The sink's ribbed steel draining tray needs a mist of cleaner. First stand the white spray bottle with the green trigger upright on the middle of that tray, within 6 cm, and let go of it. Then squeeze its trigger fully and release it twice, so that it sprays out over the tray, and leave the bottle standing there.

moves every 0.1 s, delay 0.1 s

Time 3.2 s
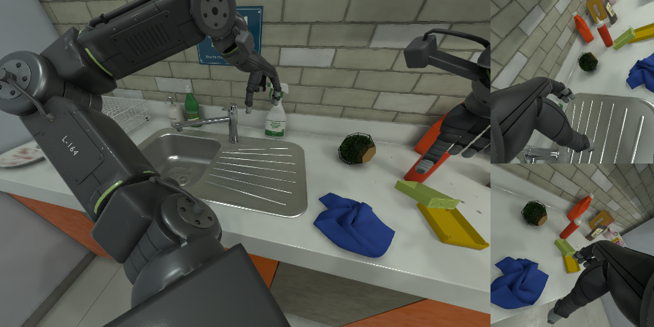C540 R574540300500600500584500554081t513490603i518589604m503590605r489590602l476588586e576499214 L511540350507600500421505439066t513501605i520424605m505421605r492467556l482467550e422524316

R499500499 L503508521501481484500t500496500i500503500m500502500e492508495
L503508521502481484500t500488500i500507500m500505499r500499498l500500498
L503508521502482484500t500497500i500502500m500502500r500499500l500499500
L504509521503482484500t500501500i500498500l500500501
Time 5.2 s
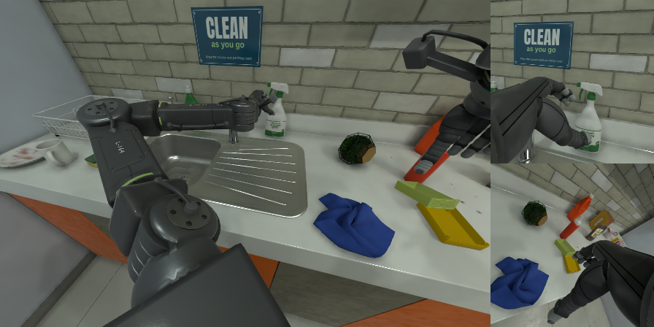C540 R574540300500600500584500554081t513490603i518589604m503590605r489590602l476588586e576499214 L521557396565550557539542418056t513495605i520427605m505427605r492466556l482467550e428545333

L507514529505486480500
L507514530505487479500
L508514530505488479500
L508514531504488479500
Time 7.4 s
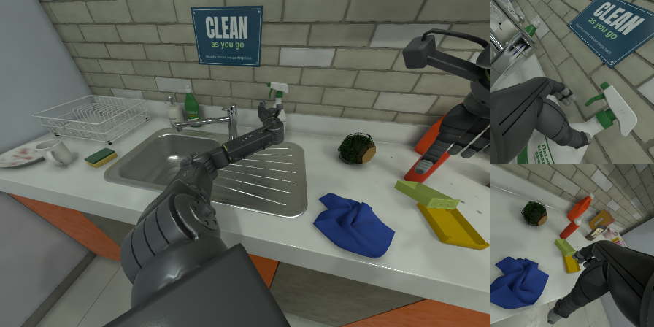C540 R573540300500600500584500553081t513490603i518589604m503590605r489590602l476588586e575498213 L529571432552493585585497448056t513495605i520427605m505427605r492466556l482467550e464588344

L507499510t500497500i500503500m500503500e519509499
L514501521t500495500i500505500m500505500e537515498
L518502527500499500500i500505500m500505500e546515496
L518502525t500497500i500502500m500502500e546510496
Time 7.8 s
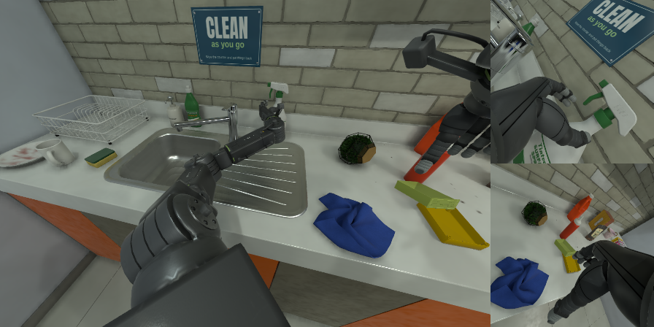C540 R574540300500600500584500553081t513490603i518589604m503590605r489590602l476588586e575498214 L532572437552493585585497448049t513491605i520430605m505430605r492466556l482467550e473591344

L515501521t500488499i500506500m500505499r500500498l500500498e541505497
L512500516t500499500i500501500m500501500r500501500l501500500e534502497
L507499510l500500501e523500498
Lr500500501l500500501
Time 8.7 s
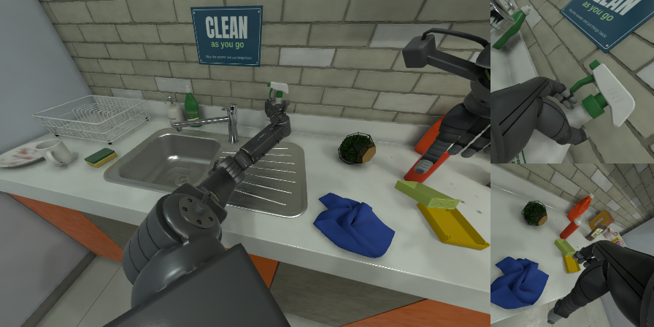C540 R573540300500600500584500553081t513490603i518589604m503590605r489590602l476588586e575498213 L537572445551493585586497448044t513489605i520433605m505433605r492466556l482467550e485592343

Li500505500m500505500
Lt500495500i500505500m500505500
Lt500496500i500505500m500505500
Lt500496500i500505500m500505500
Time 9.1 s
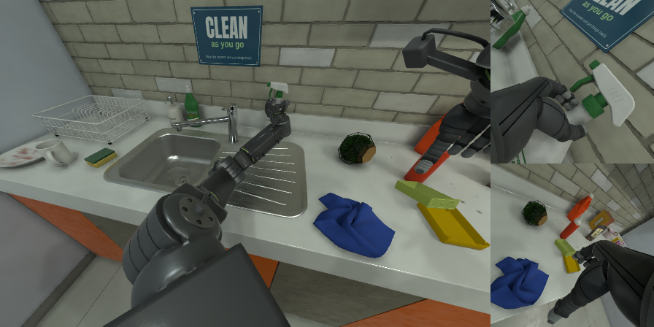C540 R573540300500600500584500553081t513490603i518589604m503590605r489590602l476588586e575498213 L537572445551493585586497448030t513482605i520440605m505440605r492466556l482467550e485592343

Lt500501500i500505500m500501500
Lt500498500i500501500m500501500
Lt501487497i499505499m500506498r500500499l500500499
Lt502475492i499510497m500511496r500500497l501500498
Lt503469488i498514495m499515494
Lt503471489l501500498
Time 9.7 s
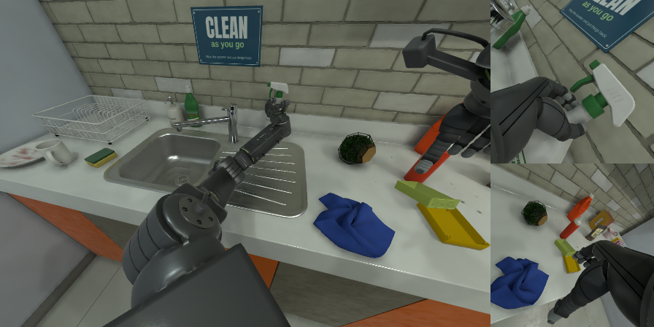C540 R573540300500600500584500553081t513490603i518589604m503590605r489590602l476588586e575498213 L537572445552493585585497448025t513480605i520443605m505442605r492466554l482467549e485592343

Lt503471489i498515495m499516494r500500498l500500498
Lr500500498
Lr500500498l500500498
hold
Lr500500498l500499498
hold
L499497497
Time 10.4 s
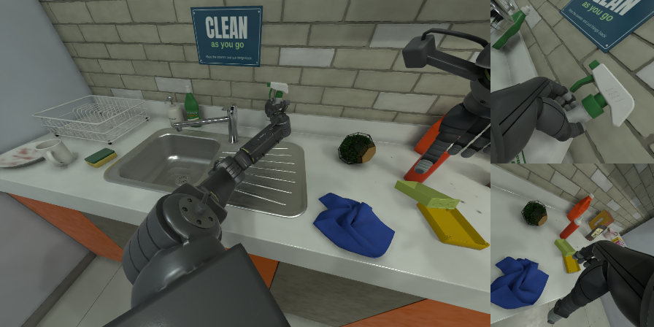C540 R573540300500600500584500553081t513490603i518589604m503590605r489590602l476588586e575498214 L537572445552493585585497448024t513480604i519444605m505442605r492467550l482466545e485592343

L498489493r500499498l500499498e500503498
L495479486e499507496
L490473474501501500500e494516492
L485472463501502500500e484519490
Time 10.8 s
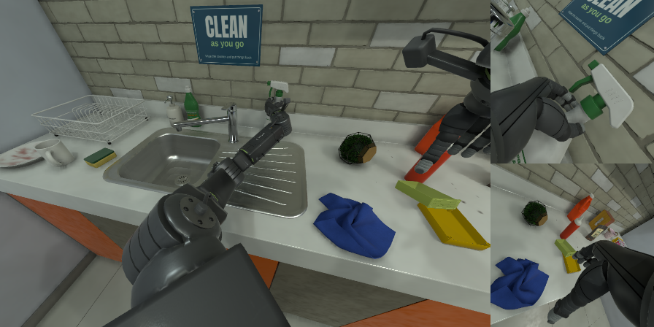C540 R573540300500600499584500554081t513490603i518589604m503590605r489590602l476588586e575498212 L536569441552494585585497448024t510479604i519444605m504442606r492466548l482465543e484595340

L482477461501508500500m500516493r499499499
L482484465501516500500
L483490469501521500500
L485494470501524500500
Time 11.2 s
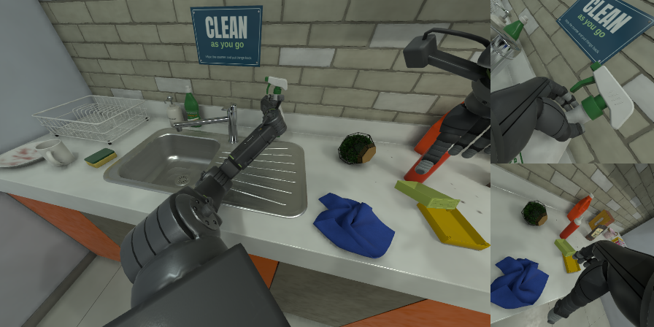C540 R573540300500600500584500554081t513490603i518589604m503590605r489590602l476588586e575498213 L531564431561494579579497438024t511480604i519444605m504442605r491465547l482465543e475600339

L486494469502524500500e440494491
L486494467502525500500t507470489r500499500
L486494465501525500500
L485494463501525500500
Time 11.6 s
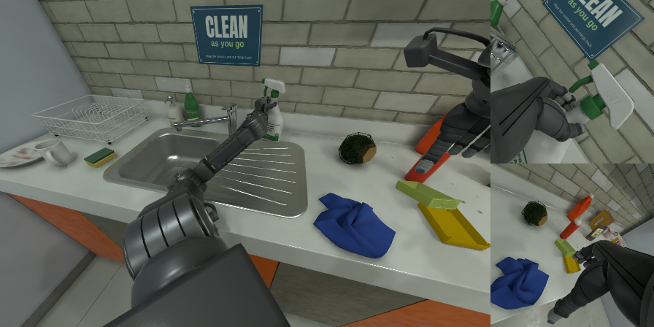C540 R573540300500600500584500553081t513490603i518589604m503590605r489590602l476588586e575498213 L526564419583493556555497417024t511480604i519444605m504442605r491464547l482465543e450598333

L484494460501525500500
L483495458501525500500
L481497454501525500500e448477474
L480499449501524500500e447471470
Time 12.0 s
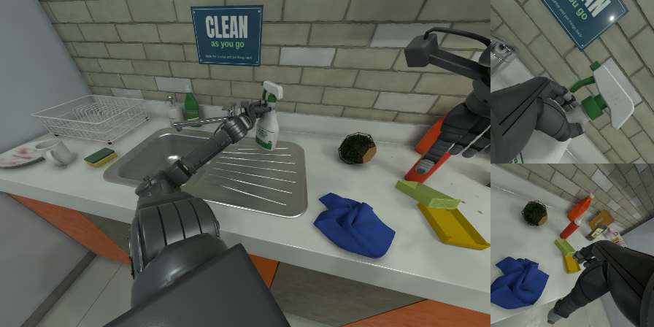C540 R574540300500600500584500554081t513490603i518589604m503590605r489590602l476588586e575498213 L522564407594494533533497406024t511480605i519444605m504443605r491464547l482465543e437595328

L478501445501522499500
L477502442501520499500
L476503441501517499500
L478503445501513500500
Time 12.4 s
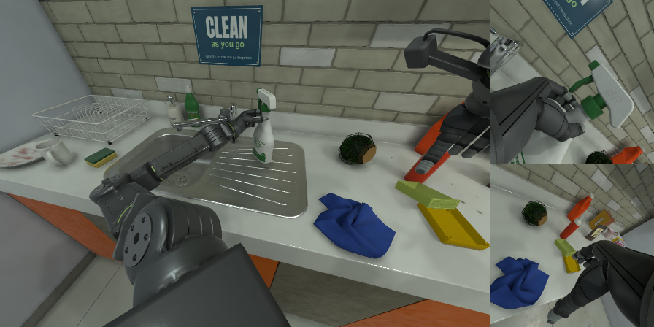C540 R574540300500600500584500554081t513490603i518589604m503590605r489590602l476588586e576498213 L515565388599493509509498400024t511480605i519444605m504443605r491464547l482465543e420586316

L485501461501508500500
Lt507470488
hold
hold
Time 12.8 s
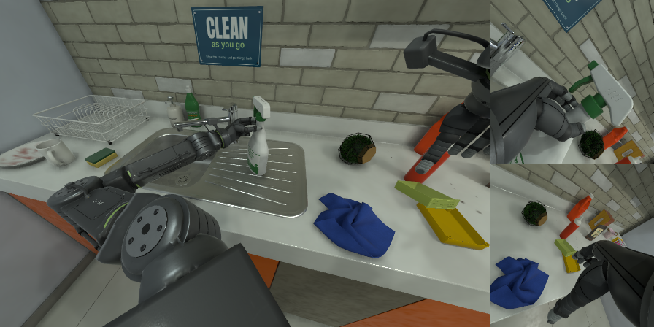C540 R574540300500600500584500554081t513490603i518589604m503590605r489590602l476588586e576498214 L510566376600494500500499400024t513480605i519444605m504443605r491464547l482465543e411579305

hold
L499497497
hold
hold
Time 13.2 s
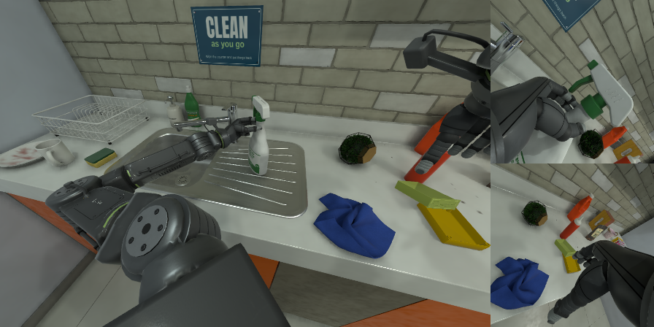C540 R574540300500600500584500554081t513490603i518589604m503590605r489590602l476588586e576498213 L510566376600493500500499400024t512480605i519444605m504443605r491464547l482465543e410579305

L499498496
L499498496
hold
hold
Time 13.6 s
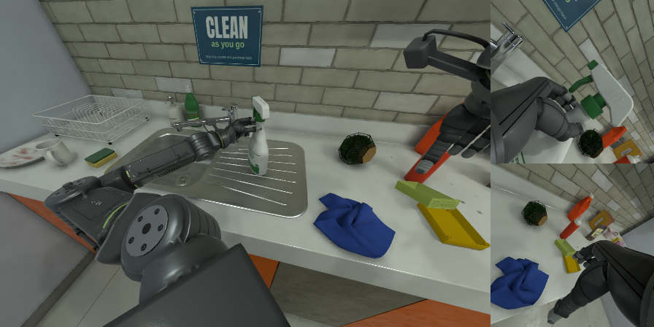C540 R574540300500600500584500553081t513490603i518589604m503590605r489590602l476588586e576498213 L510567375600493500500499400024t512480605i519444605m504443605r491464547l482465543e410579304

hold
L500503496
L501509495
L501511495
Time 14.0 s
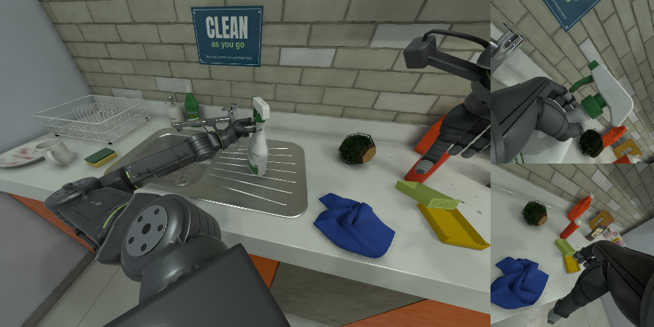C540 R574540300500600500584500553081t513490603i518589604m503590605r489590602l476588586e576498213 L510568375600493500500499400024t512480605i519444605m504443605r491464547l482465543e410579304

L501509496
L500505497
hold
hold
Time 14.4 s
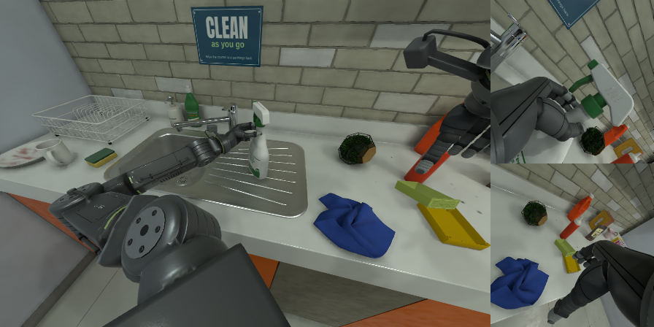C540 R574540300500600500584500553081t513490603i518589604m503590605r489590602l476588586e576498213 L510571374600493500500499400024t513480605i519444605m504443605r491464547l482465543e411582303

hold
L499501499t503476492i499511497m500511496
Lt501492498i500504499m500504499
Lt500501500i500499500m500499500
hold
Lt499501500i499499500m500499500
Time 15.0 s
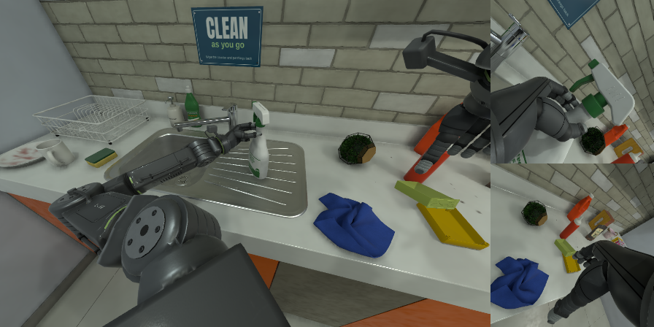C540 R574540300500600500584500554081t513490603i518589604m503590605r489590602l476588586e576498214 L510571375600493500500499400028t514482605i520442605m505441605r491464547l482465543e411582303

Lt500502500i499498500m500498500
Lt499506500i500494500m500495500r500501501l500500501
Lt499510500i500489500m500489500r500502503l501502502
Lt499513500i501485500m500485500r500501505l500502504
Lt500515500i501483500m500483500l500501503
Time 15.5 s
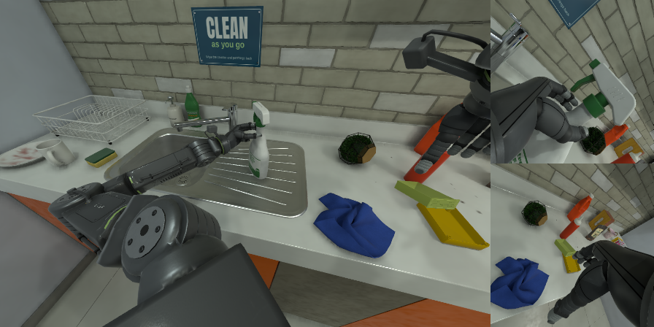C540 R574540300500600500584500554081t513490603i518589604m503590605r489590602l476588586e576498214 L510571375600493500500499400040t513488605i519436605m505435606r491465548l482466544e411582303

Lt500516499i500483499m500483499r500500502l500500502
Lt500513499i500489500m500487500r500500502l501500501
Ll501500501
Li500497499r500500502l500500501
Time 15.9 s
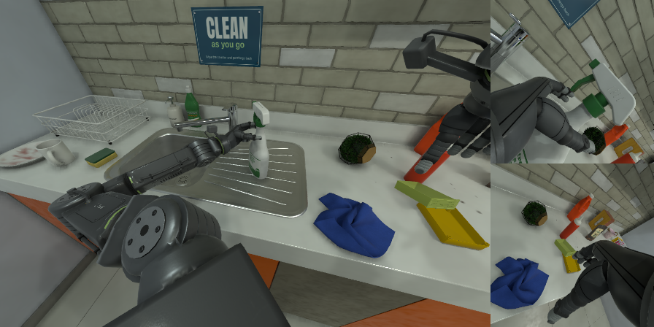C540 R574540300500600500584500554081t513490603i518589604m503590605r489590602l476588586e576498214 L510571375600493500500499400079t512506604i520415605m505415605r491466552l482467547e411582303

Lr500500502l500500501
Ll500500501
Li500499500l500500501
Lr500500501l500500501
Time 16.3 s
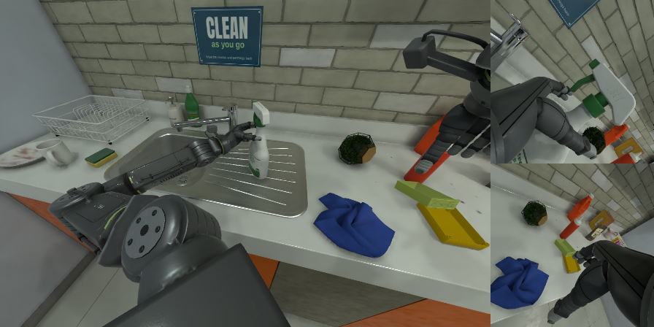C540 R574540300500600500584500554081t513490603i518589604m503590605r489590602l476588586e576498214 L510571375600493500500499400081t512509604i520412604m505412606r491466555l482467549e411582303

Ll501500501
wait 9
L501499500
hold
hold
